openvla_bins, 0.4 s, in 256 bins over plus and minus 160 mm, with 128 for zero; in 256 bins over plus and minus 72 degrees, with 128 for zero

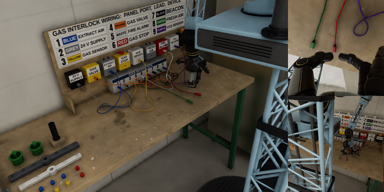R 294 -67 1362, 19 83 53, 48 -55 69, 14, tips 0 -20 158, 30 125 157, 0 17 160, -30 124 157. Base. Camera 757, -9 -85 -53

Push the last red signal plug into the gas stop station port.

129 161 151 128 130 129 23 128 128 128 128 128 128 128 128 128 128 128 128 128 128 128
